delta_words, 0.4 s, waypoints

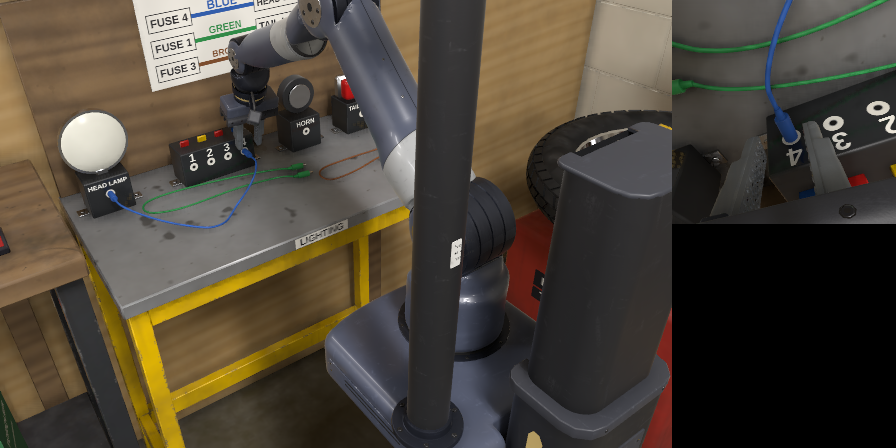R -213 611 1234, -16 95 27, -88 -1 -48, 32. Base. Camera 1541, -2 56 83, 100 4 0

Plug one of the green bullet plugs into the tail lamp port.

R right 19 up 8 near 3 tipaway 1 cw 21 B500500500
